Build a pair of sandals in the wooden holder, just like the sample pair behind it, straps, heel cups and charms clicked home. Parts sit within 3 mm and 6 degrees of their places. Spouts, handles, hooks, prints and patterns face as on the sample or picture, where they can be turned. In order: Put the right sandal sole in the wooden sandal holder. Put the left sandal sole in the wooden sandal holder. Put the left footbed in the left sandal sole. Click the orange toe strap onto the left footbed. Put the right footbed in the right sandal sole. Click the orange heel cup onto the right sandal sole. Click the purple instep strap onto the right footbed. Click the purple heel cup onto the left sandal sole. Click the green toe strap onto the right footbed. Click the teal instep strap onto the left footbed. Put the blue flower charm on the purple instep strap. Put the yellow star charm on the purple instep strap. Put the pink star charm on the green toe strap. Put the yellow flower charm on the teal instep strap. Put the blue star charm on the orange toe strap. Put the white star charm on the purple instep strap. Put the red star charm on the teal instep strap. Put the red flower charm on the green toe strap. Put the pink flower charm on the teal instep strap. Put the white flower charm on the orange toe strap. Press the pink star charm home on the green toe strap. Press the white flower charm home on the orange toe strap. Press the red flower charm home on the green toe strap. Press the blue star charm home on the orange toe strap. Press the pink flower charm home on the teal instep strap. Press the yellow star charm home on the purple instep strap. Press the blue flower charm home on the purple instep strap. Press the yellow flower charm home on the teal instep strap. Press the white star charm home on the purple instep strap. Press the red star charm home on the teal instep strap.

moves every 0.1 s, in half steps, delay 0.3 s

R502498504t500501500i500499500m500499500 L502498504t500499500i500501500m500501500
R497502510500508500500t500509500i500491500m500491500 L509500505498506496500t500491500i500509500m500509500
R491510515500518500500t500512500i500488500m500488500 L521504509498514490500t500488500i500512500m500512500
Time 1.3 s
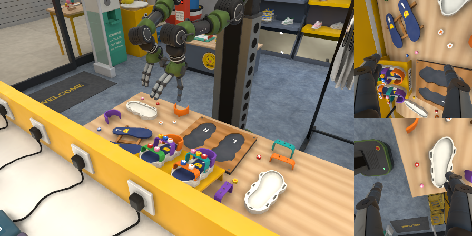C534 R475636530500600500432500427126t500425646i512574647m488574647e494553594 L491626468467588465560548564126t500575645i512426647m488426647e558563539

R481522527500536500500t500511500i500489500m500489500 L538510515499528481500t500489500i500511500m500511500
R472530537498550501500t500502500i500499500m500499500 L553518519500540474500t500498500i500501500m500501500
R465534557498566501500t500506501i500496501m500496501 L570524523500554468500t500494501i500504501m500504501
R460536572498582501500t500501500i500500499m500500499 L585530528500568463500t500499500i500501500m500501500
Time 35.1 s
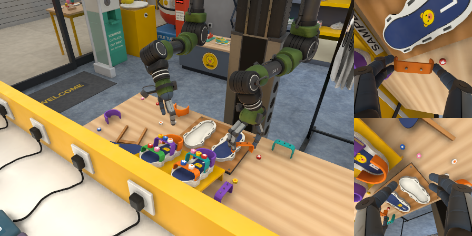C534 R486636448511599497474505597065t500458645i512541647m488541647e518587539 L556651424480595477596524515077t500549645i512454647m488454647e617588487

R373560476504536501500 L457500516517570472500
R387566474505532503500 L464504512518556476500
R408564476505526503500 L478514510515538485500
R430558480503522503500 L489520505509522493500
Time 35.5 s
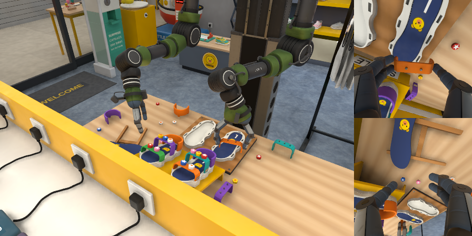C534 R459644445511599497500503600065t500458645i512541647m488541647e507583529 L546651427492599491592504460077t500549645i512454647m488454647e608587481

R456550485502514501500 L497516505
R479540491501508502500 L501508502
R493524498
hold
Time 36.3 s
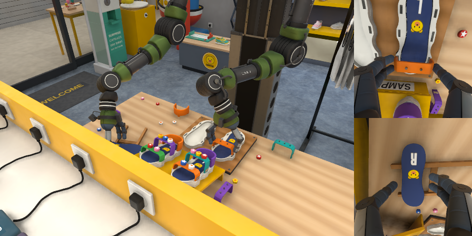C534 R441660440510599498519500598065t500458645i512541647m488541647e495576518 L542654428499600500580501440077t500549645i512454647m488454647e604587479

L502500501499500498500
R504496499 L504500499
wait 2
R502498501
hold
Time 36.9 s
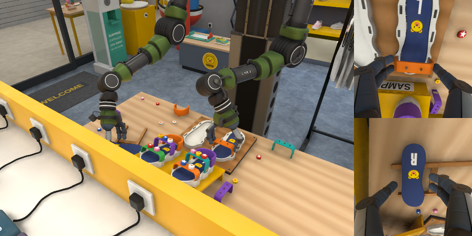C534 R441659440510599498518500598065t500458645i512541647m488541647e495576518 L542654428500600500580500440077t500549645i512454647m488454647e604587479

hold
R502506501502506506500t500505500i500495500m500495500 L499502502
R502514501503512512500 L497506503502502501500
R504520499504516515500t500505500i500495500 L499510502
R504518499502516516500t500505500i500495500m500495500 L501510502
R504514499t500505500i500495500m500495500 L502510501
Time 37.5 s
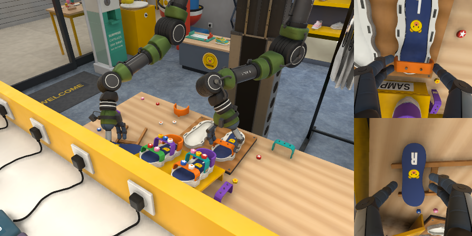C534 R441660440508600498520500598062t500460645i512539647m488539647e496577519 L542655428500600500580500440077t500549645i512454647m488454647e603587479

R502510501502506506500t500505500i500495500m500495500 L501508502
R502504501501502502500t500505500i500495500m500494500 L501506502
R502502501t500505500i500495500m500494500 L501502502
Rt500501500i500495500m500499500
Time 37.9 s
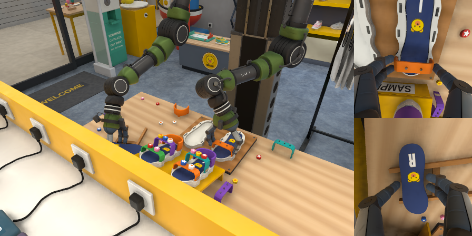C534 R441664439500600500528500596050t500466645i512533647m488534647e499578519 L542656428500600501580501440077t500549645i512454647m488454647e603587479

Rt500501500i500499500m500498500
Rt500505499i500497499m500496499
Rt500509498i500495499m500493498
Rt500510498i500494499m500492498
Ri500494499 Lt500485499i500512499m500512499
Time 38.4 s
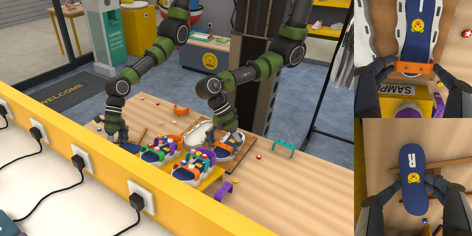C534 R441664439500600500529500596044t500469645i512530647m488531647e499578519 L542657428500600501580501440077t500549645i512454647m488454647e603587479

Ri500493499 L502502501t500468495i500525496m500525496
L502506501t500451486i500538491m500538491
L502516501t500447482i500542489m500542489
L502524501t500447481i500544488m500544488
L501532502
L501540502
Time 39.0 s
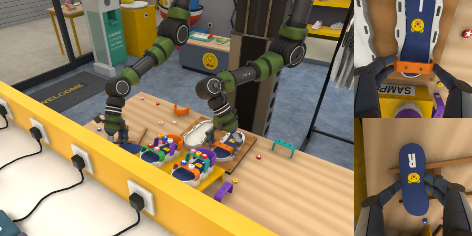C534 R441664440500600500529500596044t500469645i512529647m488531647e499578519 L542658428500600501580501440074t500547645i512455646m488455646e603587479

L502538501i500543489
L502536501
L502528501
L502520501
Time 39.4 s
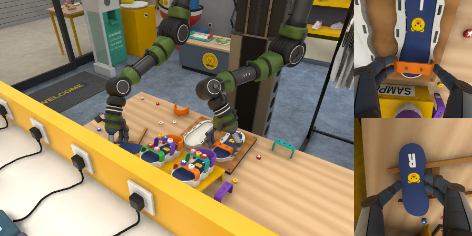C534 R442664440500600500529500596044t500469645i512529647m488531647e498577518 L542658428499600500580501440075t500548644i512456646m488456646e602586478

L502514501
L502508501
L502508501
L502508501
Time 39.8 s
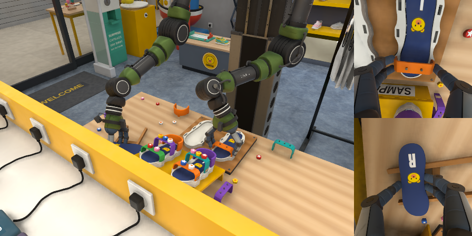C534 R442664440500600500529500596044t500469645i512529647m488531647e498578518 L542658428499600501580501440074t500548644i512456646m488456646e602587478

hold
hold
R501488502 L502508501t500471495i500522497m500523497
R502478501500496500500 L502506501t500501500i500500501m500500501
R510472507496484501500 Lt500501500i500499500m500499500
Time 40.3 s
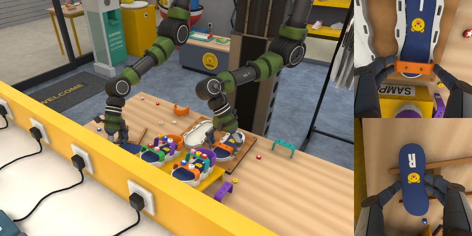C534 R441664440500600500529500596044t500469645i512529647m488531647e499578518 L542658428499600501580501440074t500548644i512456646m488456646e603587479

R522472512492470500500 L502504501t500502500i500498500m500498500
R535474519488452501500 L502502501t500503500i500497500m500497500
R544474523486436502500 L502496501t500506501i500493500m500493500
R554474528483420505500 L502484501t500509501i500489500m500489500
